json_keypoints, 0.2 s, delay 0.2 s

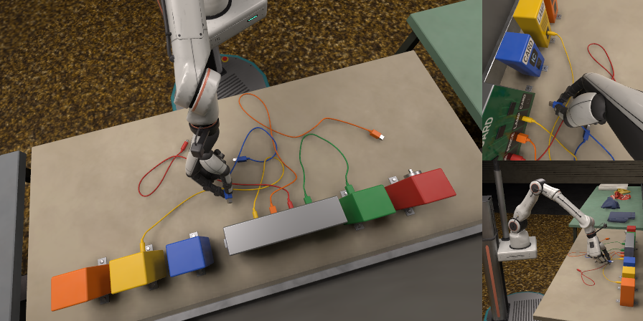R 666 -337 878, 65 26 -71, -37 -71 -60, 0, tips 34 74 170, 32 102 183, 9 62 106, -14 57 94, -30 55 85. Base. Camera 815 -380 1510, -29 16 -94, 60 80 -4
{"arm": {"points": [587.4, -368.1, 963.8, 669.3, -329.6, 884.4, 661.9, -343.8, 872.5], "thumb": [34.4, 74.1, 169.9], "index": [32.4, 102.5, 183.1], "middle": [9.1, 61.9, 105.5], "ring": [-14.0, 57.4, 93.8], "little": [-30.1, 55.2, 84.7]}, "base": [0.0, 0.0, 0.000]}

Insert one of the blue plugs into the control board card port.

{"arm": {"points": [576.2, -394.7, 950.6, 665.4, -335.0, 896.0, 660.4, -345.6, 879.8], "thumb": [34.2, 78.9, 167.6], "index": [32.0, 93.4, 181.8], "middle": [9.1, 62.0, 105.3], "ring": [-14.1, 57.4, 93.9], "little": [-29.9, 55.2, 84.0]}, "base": [-0.1, 0.1, 0.000]}
